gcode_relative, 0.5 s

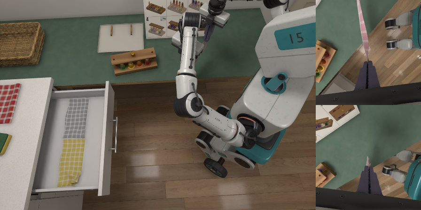R 445 -101 250, 0 0 -100, -100 -2 0, 2. L 444 107 248, 0 0 -100, -100 -1 0, 2. Base. Camera 196 604 1002, 26 -31 -92, -79 -62 -2

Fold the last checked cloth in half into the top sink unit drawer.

T1 G91 G1 X0.0 Y0.0 Z0.0 A0.0 B0.0 C0.0 S0.0
T2 G91 G1 X0.0 Y0.0 Z0.0 A0.0 B0.0 C0.0 S0.0
M100 (base) -28.9 -4.7 17.4
